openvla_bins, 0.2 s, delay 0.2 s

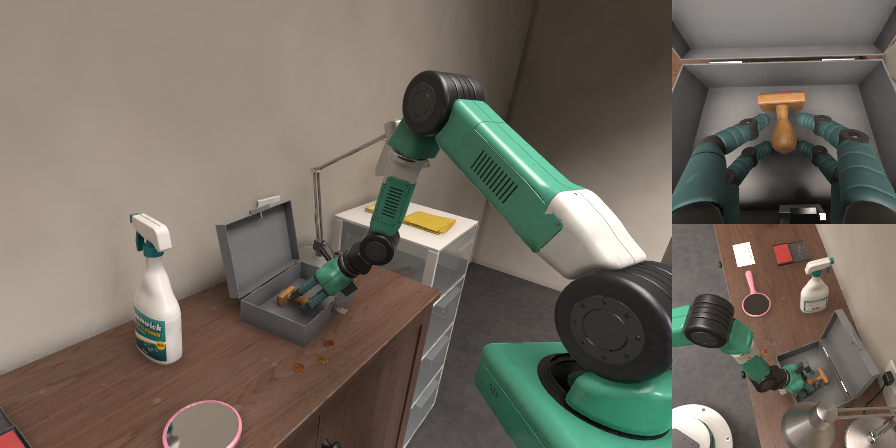R -74 175 959, -66 54 52, 46 -27 85, 29, tips 18 -23 146, 18 22 146, -18 22 146, -18 -22 147. Camera 534, 10 -93 -34

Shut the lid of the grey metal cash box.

128 125 127 128 128 128 85 128 118 128 128 138 128 128 138 128 128 118 128
